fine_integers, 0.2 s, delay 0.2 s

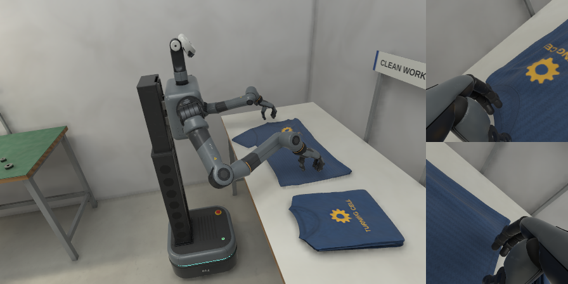R 600 -289 871, 5 1 -100, 100 4 6, 42, tips 17 18 124, 26 76 125, 6 76 124, -15 77 121. L 586 306 873, 6 0 -100, -100 -3 -6, 42, tips 17 -18 123, 26 -76 124, 6 -76 124, -15 -76 121. Base. Camera 94 -1243 1655, 5 86 -51, 99 -12 -11
60022,-28882,87111,21548,22378,677,4195,1683,1761,12354,2617,7582,12460,560,7630,12450,-1523,7658,12145,58594,30622,87274,-22219,21544,-669,4163,1690,-1791,12334,2621,-7623,12447,560,-7585,12434,-1520,-7627,12148,0,0,0

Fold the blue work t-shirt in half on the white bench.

55622,-28988,85046,21718,22672,211,4204,1695,1787,12353,2622,7533,12460,560,7562,12447,-1539,7640,12142,53990,30611,85225,-22441,21762,-153,4134,1701,-1754,12313,2613,-7635,12446,560,-7580,12437,-1536,-7609,12146,10,0,2
